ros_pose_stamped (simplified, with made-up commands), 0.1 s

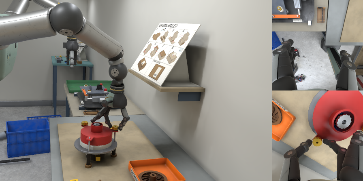R 574 -230 155, 1 0 -100, -78 62 -1, 30, tips 0 -25 145, 23 98 133, 0 23 147, -23 100 131. L 398 392 312, 0 0 -100, 0 -100 0, 126, tips 0 76 145, 23 -74 147, 0 -74 147, -23 -74 147. Base. Camera 372 -1280 572, 25 94 -23, 97 -24 8
right_pose: {position: {x: 0.5736, y: -0.2303, z: 0.1550}, orientation: {x: -0.434, y: 0.901, z: -0.003, w: 0.003}}
right_gripper: {position: 0.0299}
right_thumb: {thumb_x: 0.0000, thumb_y: -0.0251, thumb_z: 0.1452}
right_index: {index_x: 0.0230, index_y: 0.0985, index_z: 0.1328}
right_middle: {middle_x: 0.0000, middle_y: 0.0225, middle_z: 0.1467}
right_ring: {ring_x: -0.0230, ring_y: 0.1002, ring_z: 0.1314}
left_pose: {position: {x: 0.3983, y: 0.3918, z: 0.3122}, orientation: {x: 1.000, y: 0.000, z: -0.001, w: 0.001}}
left_gripper: {position: 0.1261}
left_thumb: {thumb_x: 0.0000, thumb_y: 0.0758, thumb_z: 0.1449}
left_index: {index_x: 0.0230, index_y: -0.0741, index_z: 0.1465}
left_middle: {middle_x: 0.0000, middle_y: -0.0741, middle_z: 0.1465}
left_ring: {ring_x: -0.0230, ring_y: -0.0741, ring_z: 0.1465}
base: {forward: 0.0000, left: 0.0000, turn_left: 0.000}

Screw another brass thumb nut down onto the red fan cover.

right_pose: {position: {x: 0.5739, y: -0.2303, z: 0.1555}, orientation: {x: -0.432, y: 0.902, z: -0.003, w: 0.002}}
right_gripper: {position: 0.0300}
right_thumb: {thumb_x: 0.0000, thumb_y: -0.0256, thumb_z: 0.1451}
right_index: {index_x: 0.0230, index_y: 0.1029, index_z: 0.1285}
right_middle: {middle_x: 0.0000, middle_y: 0.0224, middle_z: 0.1466}
right_ring: {ring_x: -0.0230, ring_y: 0.1032, ring_z: 0.1284}
left_pose: {position: {x: 0.3983, y: 0.3917, z: 0.3123}, orientation: {x: 1.000, y: 0.000, z: 0.000, w: 0.001}}
base: {forward: 0.0000, left: 0.0001, turn_left: 0.000}
